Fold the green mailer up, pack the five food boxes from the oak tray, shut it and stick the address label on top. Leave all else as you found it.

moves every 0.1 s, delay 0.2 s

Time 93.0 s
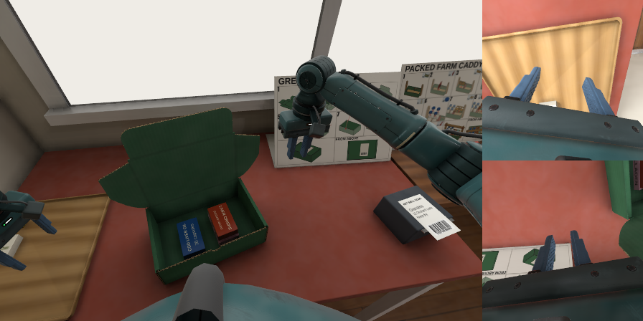C544 R533603361500600500403500477026e583565308 L384620306501600500479500402070e360542239 E492544

L444508511500485501500
L444508512501485501500
L444509511500485500500
L448507510500486500500
L467504506501491501500
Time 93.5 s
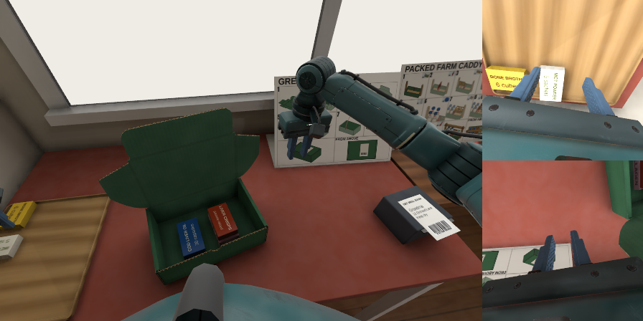C544 R533603361500600500403500477026e583565308 L352625313500600500509500400070e361542242 E492544

L488501503
hold
hold
hold
hold
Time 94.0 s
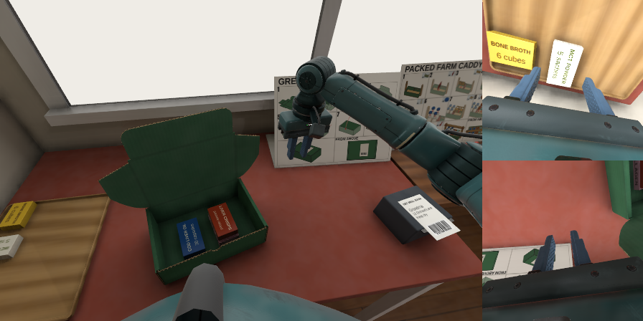C544 R533603361500600500403500477026e583565308 L340627315500600501519501402070e362544248 E492544

L501514500
L502528500
L502533500499501500500
L501527500
L500517500e503505510
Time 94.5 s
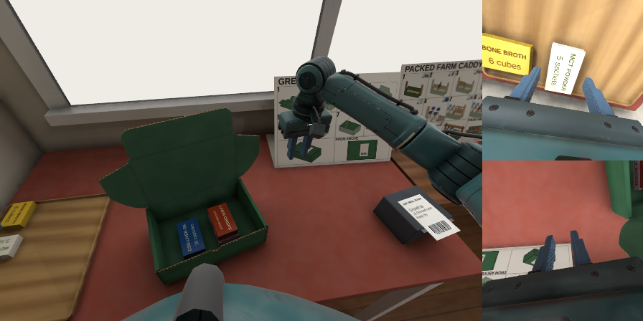C544 R533603361500600500403500477026e583565308 L341634315500600500519500402070e363546250 E492544

L500509500
hold
hold
hold
L500500500500500500460
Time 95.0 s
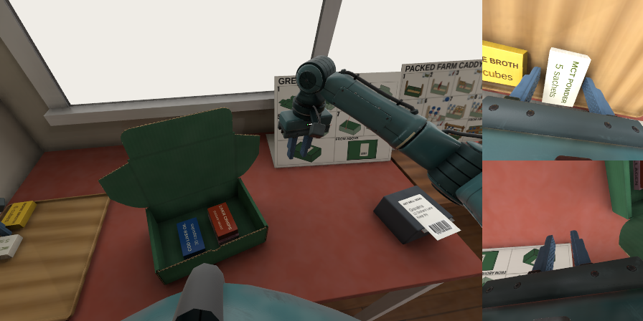C544 R533603361500600500403500477026e583565308 L341640315500600500518500402070e364549253 E492544

L500500500500500500460
L500500500500500500460
L500500500500500500460
L500500500500500500490
L500500500500500500490
L500500500500500500490
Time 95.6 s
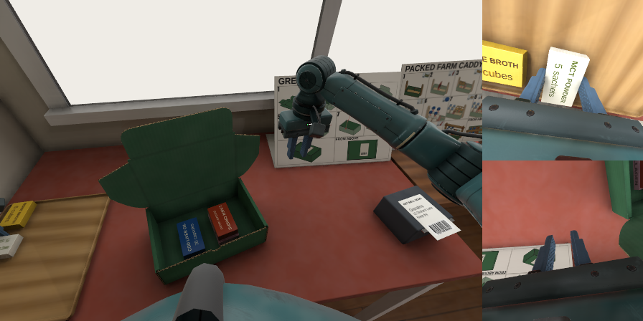C544 R533603361500600500403500477026e583565308 L341640315500600500518500402052e364549253 E492544

L500500500500500500490
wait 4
L500482500
L504466499
L519463495501505500500
L535473489500511500500
L545482486500515500500
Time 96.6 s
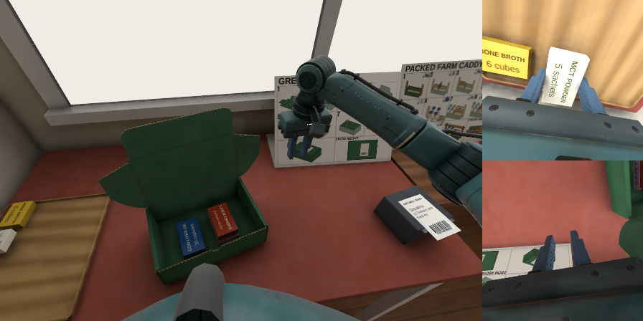C544 R533603361500600500403500477026e583565308 L342631315500600500518500402052e363546250 E492544

L550487485499516499500
L552489484499516499500
L552489484500516499500
L552489484500517499500
L552489485499517499500
